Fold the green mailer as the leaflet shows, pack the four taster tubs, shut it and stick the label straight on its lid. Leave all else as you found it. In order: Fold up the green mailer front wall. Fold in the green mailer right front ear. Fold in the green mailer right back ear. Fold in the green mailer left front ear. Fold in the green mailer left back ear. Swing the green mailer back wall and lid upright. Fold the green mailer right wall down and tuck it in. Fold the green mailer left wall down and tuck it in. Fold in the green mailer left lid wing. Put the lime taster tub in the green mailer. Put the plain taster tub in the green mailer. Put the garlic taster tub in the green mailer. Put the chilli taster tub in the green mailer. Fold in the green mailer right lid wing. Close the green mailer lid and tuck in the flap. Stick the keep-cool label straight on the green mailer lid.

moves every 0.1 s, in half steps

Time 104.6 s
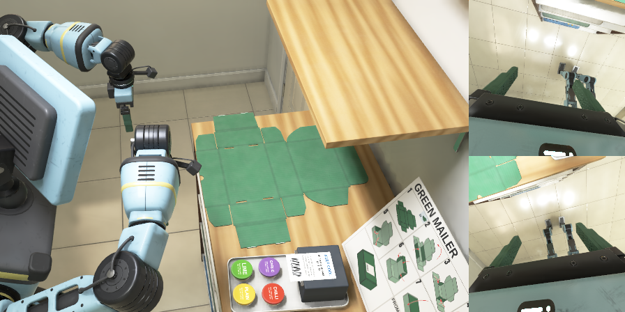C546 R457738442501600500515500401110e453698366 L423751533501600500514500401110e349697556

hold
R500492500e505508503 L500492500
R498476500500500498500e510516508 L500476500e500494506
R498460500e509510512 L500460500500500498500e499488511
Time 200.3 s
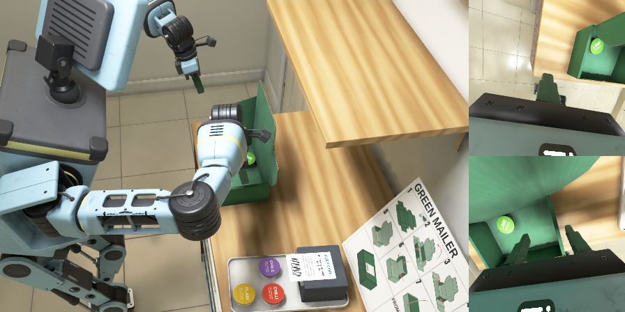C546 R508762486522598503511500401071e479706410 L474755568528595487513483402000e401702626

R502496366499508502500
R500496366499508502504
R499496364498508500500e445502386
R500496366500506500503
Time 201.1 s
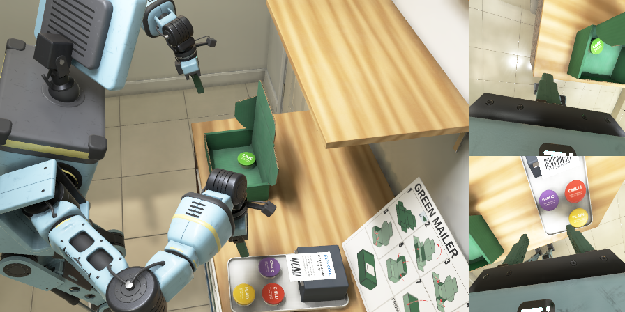C546 R508760427521598500501500400076e453711363 L474755568528595487513483402000e401701626

R500514391500506500500
R500536416500504500500
R500566449
R501584479
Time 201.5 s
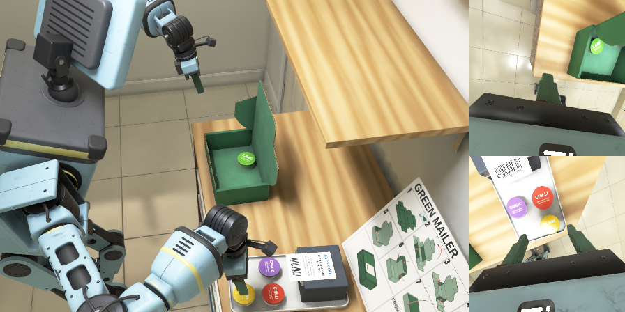C546 R507768408521598500497500400079e442716354 L474755568528595487513483402000e401701626

R501558496
R500520498
hold
hold
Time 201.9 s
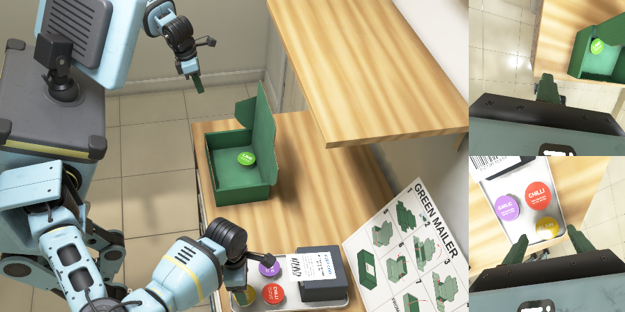C546 R507776407521598500497500400079e441718353 L474755568528595487513483402000e401701626

R498520500
R498540500e502500500
R498548499e505502503
R498542500e502512501
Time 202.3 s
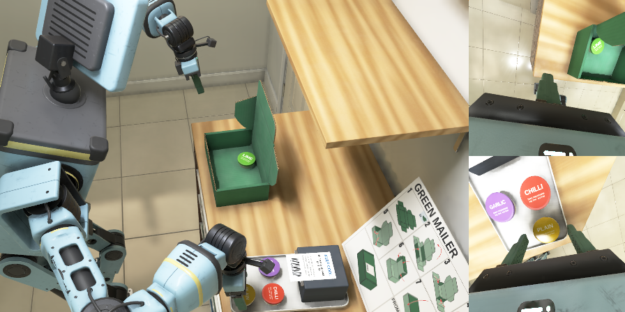C546 R507783407521598499497500400079e442719353 L474756568528595487513483402000e402702627

R498526500e502508501
hold
hold
R500498500500500500474
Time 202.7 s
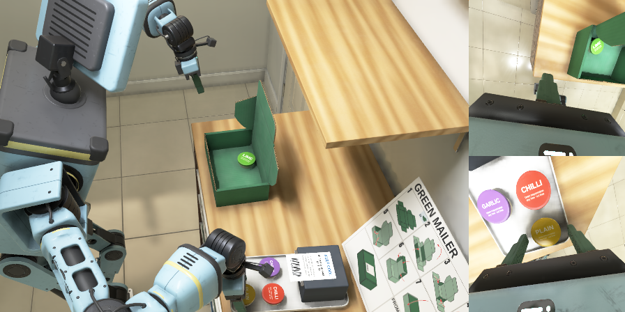C546 R507786407521598500497500400079e442720354 L474755568528595487513483402000e402702626

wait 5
R500500500500500500495
hold
hold
hold
hold
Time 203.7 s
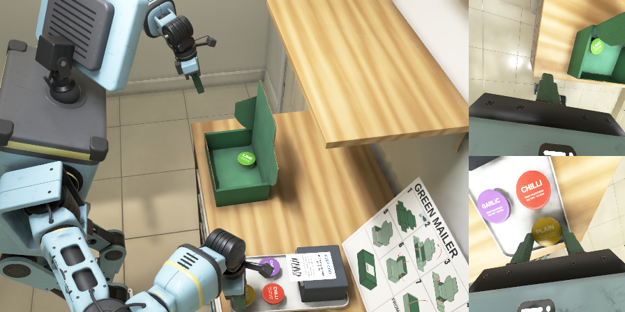C546 R507786407521598500497500400055e442720354 L474755568528595487513483402000e402702626

R502456500
R502414500
R500402508
R500412518
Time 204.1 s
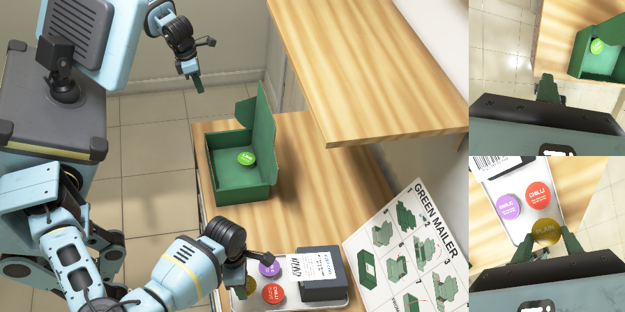C546 R507772408521598500497500400055e441717353 L474755568528595487513483402000e402702626

R504434549500498500500
R505460579500494500500e553468538
R506480606498492500500
R508490622500492500500
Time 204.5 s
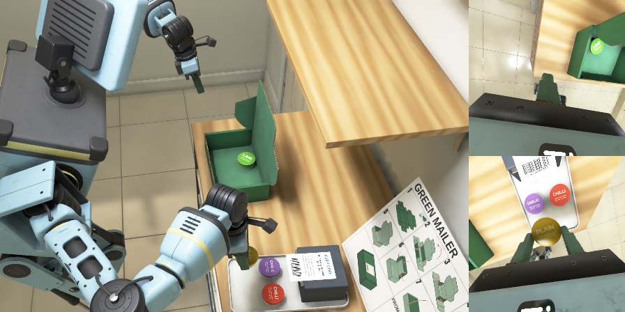C546 R508761424521598500501499400055e452711361 L474755568528595487513483402000e402702626

R507498628502492500500
R507498628502492500500
R507498626500492500500e567480595
R507496626500492500500e561482602
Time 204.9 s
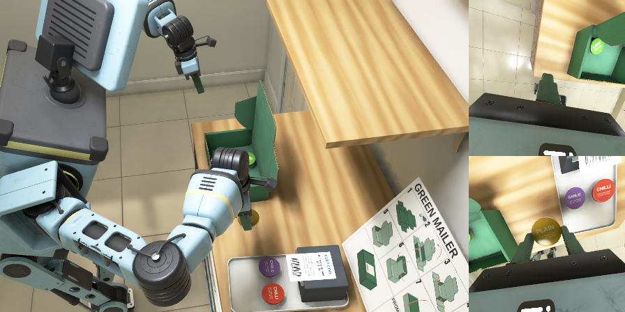C546 R509761448520598501506500400055e468707380 L474755568528595487513483402000e402702626

R509494626502492500500e550484603
R507496628502490500500
R507496628501490498500
R506502624500492500500
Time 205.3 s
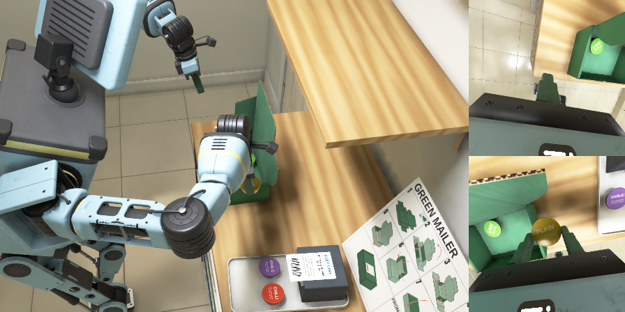C546 R511760480520598503514500401055e478705405 L474756568528595487513483402000e402701626

R507510612500492500500
R507528595501494498500
R509556568501496498500
R509576543
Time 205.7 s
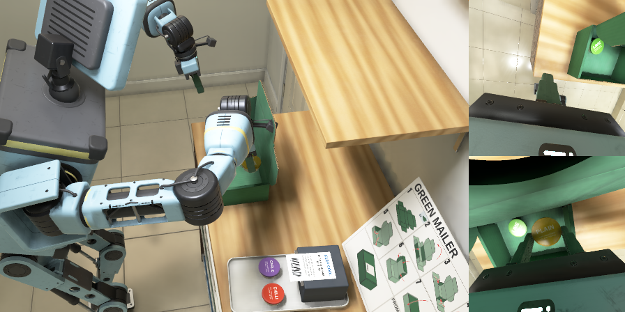C546 R513766501520598503518500402055e482709425 L474755568528595487513483402000e402701626

R506584525
R506578515e503534520
R503562505
R500544500
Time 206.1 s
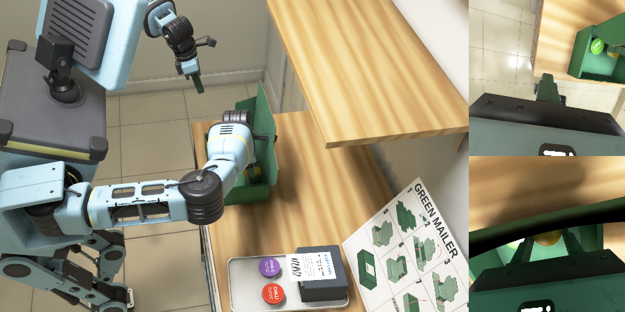C546 R514783506521598503518500402055e482717430 L474756568528595487513483402000e402702626

R500524500
hold
hold
R500500498
R500500498500500500512
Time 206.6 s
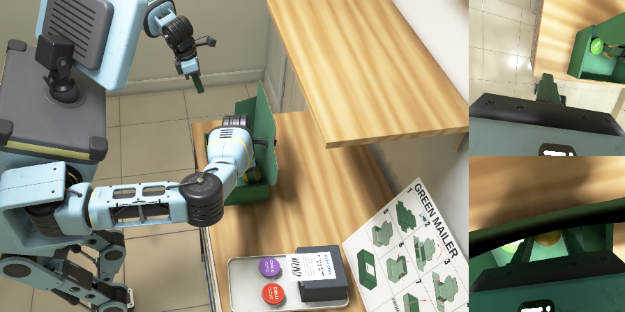C546 R514786506521598504518500402055e482719430 L474755568528595487513483402000e402701626

hold
hold
hold
R500492500
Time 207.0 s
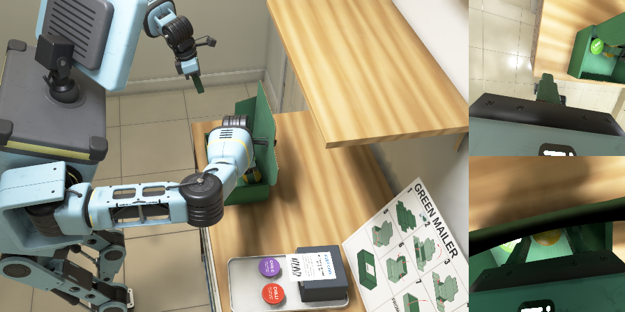C546 R514786505521598504518500402067e482719430 L474755568528595487513483402000e402701626

R496458499
R489420499
R489406490
R492418475500504500500
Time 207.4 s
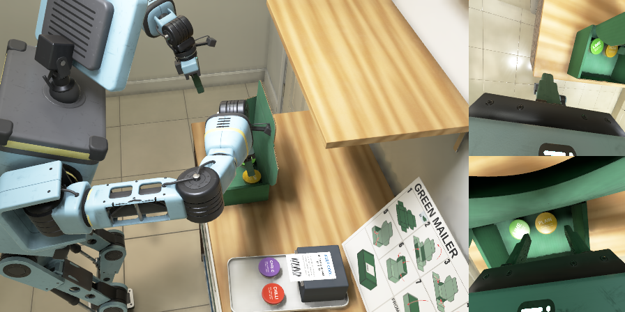C546 R512769504521598504518500402067e482711428 L474755568528595487513483402000e402701626

R503444439500518500500
R516470405500530500504
R521486384499536502500
R522492375499536502506
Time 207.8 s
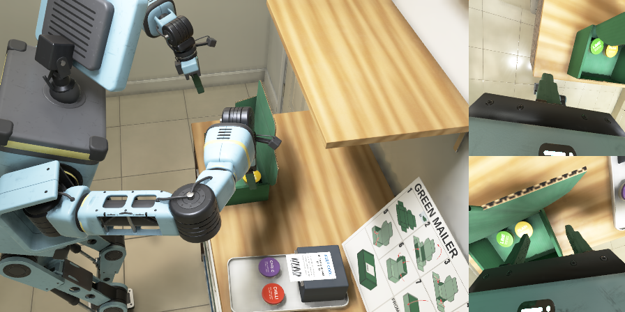C546 R515763482521598499495500400073e480707412 L474755568528595487513483402000e401702626

R522492375500536500500e476492405
R521492375500536500500e471492410
R521492375498536500500e470498419
R521494375498536500504e467500424
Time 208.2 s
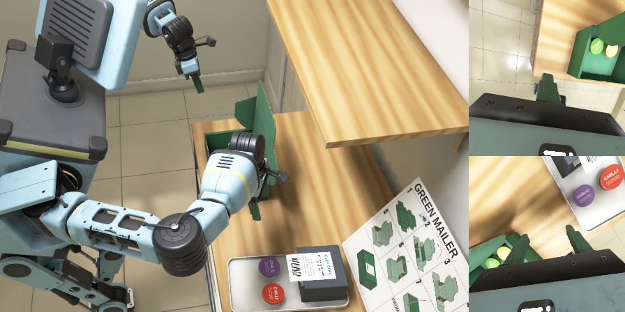C546 R520761455520598493468500405077e474706392 L474755568528595487513483402000e401701626

R523494377500536500500
R520496382500536500500
R516512399498530500500
R512538425498522500500
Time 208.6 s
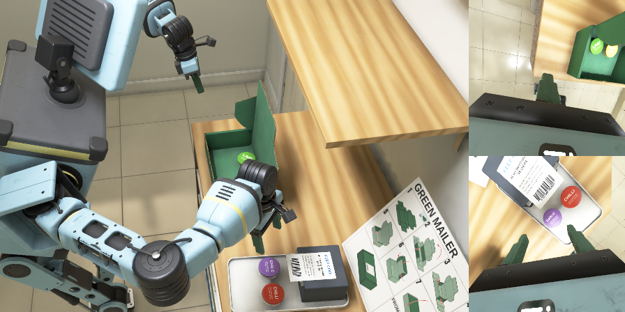C546 R523763431518598489446500416077e466708378 L474755568528595487513483402000e401702626

R508566457500512500500
R504580483500504500500
R501556496
R500520500
